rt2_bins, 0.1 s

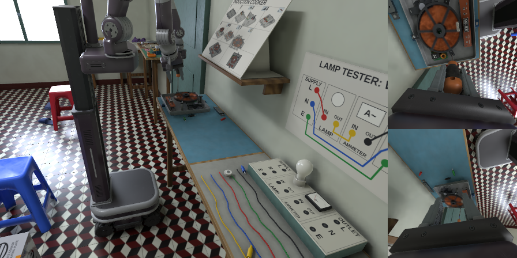R 311 -226 269, 30 32 -90, -95 18 -25, 48. L 420 152 212, 0 1 -100, -93 37 0, 33. Base. Camera 40 -1300 603, 29 82 -49, 95 -31 5

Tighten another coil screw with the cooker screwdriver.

0 128 128 128 128 128 128 124 128 128 128 127 128 83 193 128 128 128
